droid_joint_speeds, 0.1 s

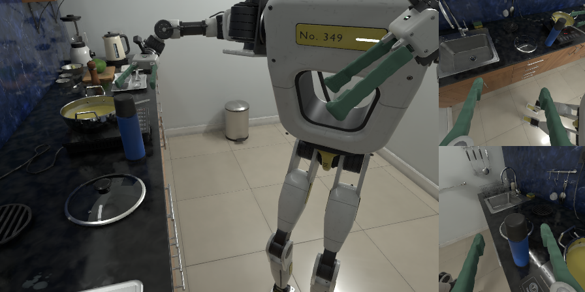R joints 120 145 -98 101 -54 52 -140, 189 -684 279, 87 37 -34, 39 -92 0, 124. L joints 111 38 -47 133 -83 14 -62, 412 74 454, 23 -63 -74, -96 -28 -6, 124. Torso joints 544. Camera 902 163 640, -71 -47 -52, -54 84 -3

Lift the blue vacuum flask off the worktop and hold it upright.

[-0.19, 0.08, -0.45, 0.04, 0.77, 0.01, 0.19, 0.00, 0.40, -0.14, -0.43, -0.10, -0.02, 0.05, 0.18, 0.00, 0.003]
